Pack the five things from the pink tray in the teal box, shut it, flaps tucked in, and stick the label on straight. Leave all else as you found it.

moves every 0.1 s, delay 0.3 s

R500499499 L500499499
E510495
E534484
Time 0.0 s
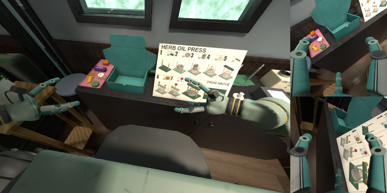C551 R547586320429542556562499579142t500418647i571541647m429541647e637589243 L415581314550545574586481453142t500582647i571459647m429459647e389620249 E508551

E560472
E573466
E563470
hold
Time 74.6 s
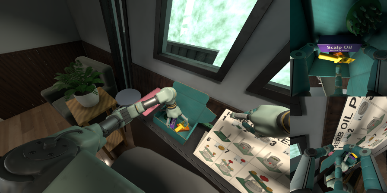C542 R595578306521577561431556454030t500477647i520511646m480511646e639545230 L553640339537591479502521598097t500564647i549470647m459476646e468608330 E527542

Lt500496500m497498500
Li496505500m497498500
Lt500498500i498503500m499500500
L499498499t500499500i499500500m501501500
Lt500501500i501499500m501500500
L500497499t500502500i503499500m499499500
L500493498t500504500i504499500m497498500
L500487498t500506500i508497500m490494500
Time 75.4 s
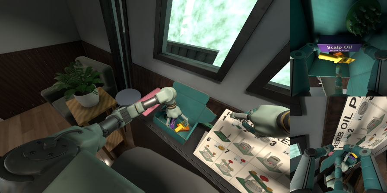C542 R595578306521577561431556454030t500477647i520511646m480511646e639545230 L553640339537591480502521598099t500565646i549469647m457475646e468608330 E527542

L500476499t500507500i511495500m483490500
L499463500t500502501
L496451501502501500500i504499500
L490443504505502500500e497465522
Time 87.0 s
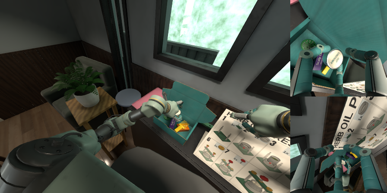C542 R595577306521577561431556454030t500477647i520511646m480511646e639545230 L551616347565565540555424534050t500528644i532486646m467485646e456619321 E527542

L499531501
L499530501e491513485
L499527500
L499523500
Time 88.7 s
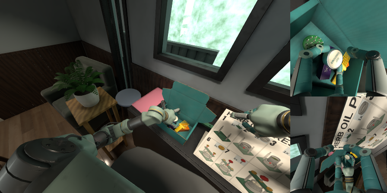C542 R595577306521577561431556454030t500477647i520511646m480511646e639545230 L551634347565565540555424534059t500537646i533484646m466483646e450626313 E527542

L499474499i500499500m499500500
L499476499e509493508
hold
hold
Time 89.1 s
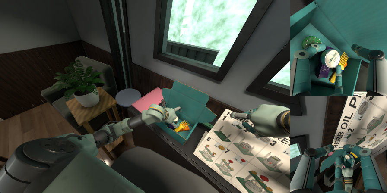C542 R595577306521577561431556454030t500477647i520511646m480511646e639545230 L551630348565565540555424534078t500546647i541477647m459476646e451625314 E527542

hold
hold
L499491500t500495500i497503500m504502500
L499483500t500488500i490506500m510506500
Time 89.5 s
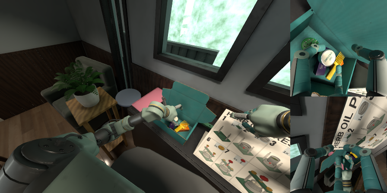C542 R595578306521577561431556454030t500477647i520511646m480511646e639545230 L551626347565565540555424534077t500546647i540476647m459477647e453624316 E527542

L496477502t500488500i490506500m510506500
L492478504t500487500i489506500m511506500
L486485507499499501500t500487500i489506500m511506500
L482492510t500494500i489506500m511506500
L479499512499498502500t500494500i495503500m505503500e485496505
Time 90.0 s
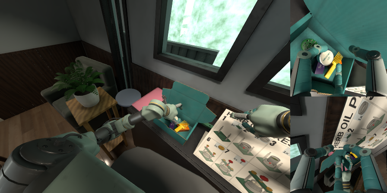C542 R595578306521577561431556454030t500477647i520511646m480511646e639545230 L551622348565565540555424534060t500537647i534481647m466481647e454622318 E527542

L478502512499499502500t500498499e483497503
L478503512499499502500t500493498i496503498m504503498
L478503512499499502500t500498500i498502500m502501500
L478503513499498502500t500497499i495503498m505503498
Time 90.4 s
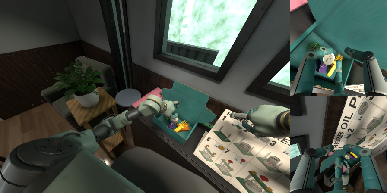C542 R595578306521577561431556454030t500477647i520511646m480511646e639545230 L547619350564565540555424535037t500526647i523486647m477487647e450619321 E527542

L478503513t500502501i500500501m500500501
L478503513499498502500
L478503513499499502500i501499501m499499501e483495501
L479503512498499502500
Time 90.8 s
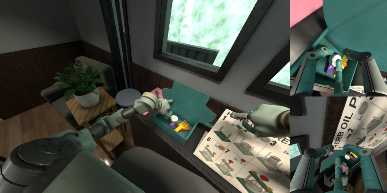C542 R595577306521577561431556454030t500477647i520511646m480511646e639545230 L539620355562568540557426537029t500522646i520489646m480489646e444618322 E527542

L480504512
L485513508499499501500
L490522505
L493524504
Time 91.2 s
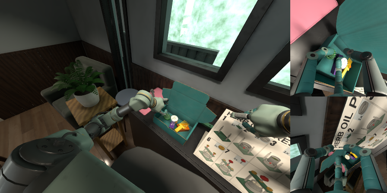C542 R595577306521577561431556454030t500477647i520511646m480511646e639545230 L532622360560570540558428539030t500523647i520489647m480489647e438616322 E527542

L491520506
L486511509e489503493
L482505511
L479501511
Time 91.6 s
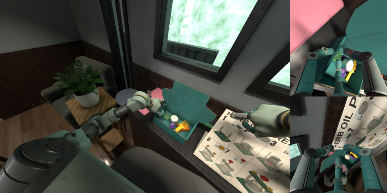C542 R595577306521577561431556454030t500477647i520511646m480511646e639545230 L528628362559571540558429540030t500523647i520488647m480488647e433617320 E527542

L478499512
L478499512
L480499511
L487495506m503498499
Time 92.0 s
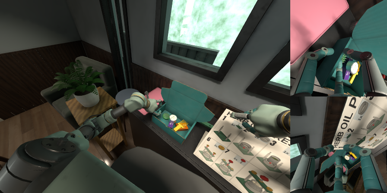C542 R595577306521577561431556454030t500477647i520511646m480511646e639545230 L523631365559570540558429540031t500523647i520488647m478490647e428617318 E527542

L494489500
L500476496m504498499e504492510
L502466496m503499499e506487515
L501470497m502500500
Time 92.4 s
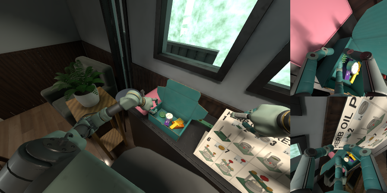C542 R595577306521577561431556454030t500477647i520511646m480511646e639545230 L517631369558571540558429540031t500523647i520488647m478490647e423614318 E527542

Lm499501500
hold
hold
hold
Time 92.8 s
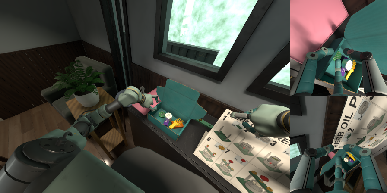C542 R595577306521577561431556454030t500477647i520511646m480511646e639545230 L517622368559570540558429540030t500523647i520488647m482487646e423611322 E527542

R488501507496492499500 L506483499490491501500
R476503516491484498500 L513467499480481501500
R466505523488478497500 L518453500473474502500
R463506525486475497500 L519451501470472502500
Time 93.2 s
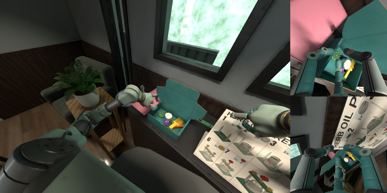C542 R595577306521577561431556454030t500477647i520511646m480511646e639545230 L517621368559571540558429540030t500523647i520488647m481488646e423610323 E527542

R463506525486475497500 L519449501469471502500
R464505524486475497500 L516449501469471502500
R469504524486475497500 L508452504470472502500
R477503525486474497500 L497459510472474502500
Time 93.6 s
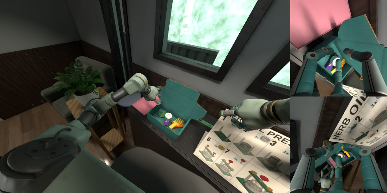C542 R586579312511583555444551434030t500477647i520511646m480511646e636544241 L522610368549581533546444569030t500523647i520488647m481488646e434598336 E527542

R488503526487474497500 L488472521473475502500
R497502527487475498500 L484484531474476501500
R506502528487475498500 L490490536472474501500
R513501528486475497500 L499491536471473502500
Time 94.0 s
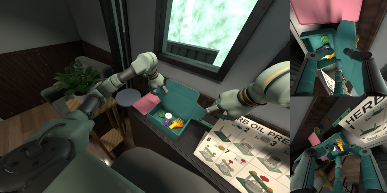C542 R576582320500591541468539414030t500477647i520511646m480511646e629544254 L525595369538591517520474594030t500523647i520488647m480488646e443576346 E527542

R516503527487476497500 L506490533471473502500
R518504524488477497500 L509491530472473502500
R514511518491482498500 L508501524477477502500
R509519510 L506514518483483501500
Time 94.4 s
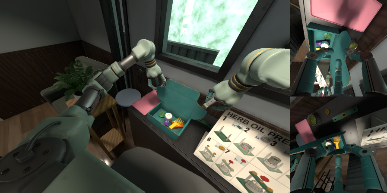C542 R576583329493596525496525403030t500477647i520511646m480511646e624546263 L522591380534594498492505599030t500523647i520488647m481488646e447565348 E527542

R503518504498495499500 L503517510490490501500
R501511500 L501511504495495500500
hold
L499500498
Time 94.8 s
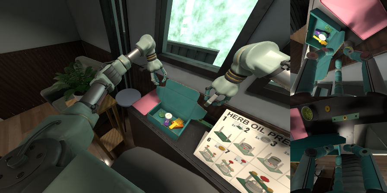C542 R581586336491599512517513402030t500477647i520511646m480511646e618547269 L524591388535591480466532588030t500523647i520488647m480488646e458558349 E527542

hold
hold
hold
hold
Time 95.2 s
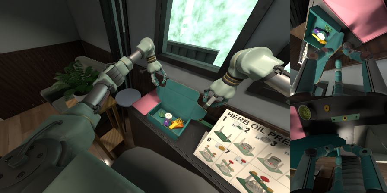C542 R581590336492599511519513403030t500477647i520511646m480511646e618550269 L525594390536590477462536585030t500523647i520488647m480488646e461558349 E527542

R501499498 L500498497
R501499498
hold
L500499497
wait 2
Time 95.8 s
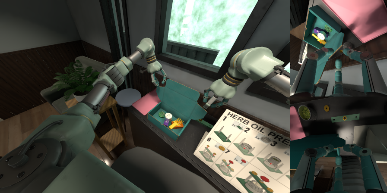C542 R581590336492599511519513403030t500477647i520511646m480511646e618550269 L525594390536591478462536585030t500523647i520488647m480488646e461558349 E527542

hold
Le508503499
Le512507499
Le515511498
L500498498e517512497
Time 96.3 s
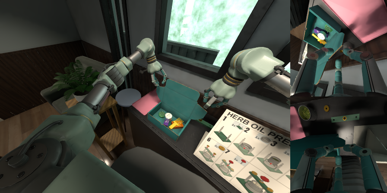C542 R581590336492599511519513403030t500477647i520511646m480511646e619550269 L525594389536591477462536585030t500523647i520488647m480488646e461559349 E527542

Le518513496
Le519512496
Le519511496
Le519509496
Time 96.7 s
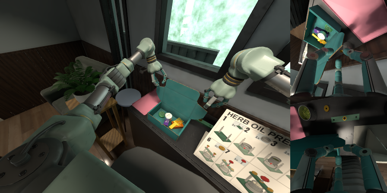C542 R581590336492599511519513403030t500477647i520511646m480511646e619550269 L525594390536590478462536585030t500523647i520488647m480488646e463562349 E527542

Le517507496
hold
hold
hold
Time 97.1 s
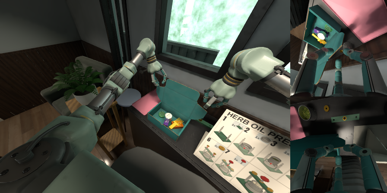C542 R581590336492599511519513403030t500477647i520511646m480511646e618550269 L525594390536590477462536585030t500523647i520488647m480488646e467566347 E527542

hold
R499505499 L498505497
R499512499e497515503 L498511497e500505500
R499517499e498520503 L498517497e497507500
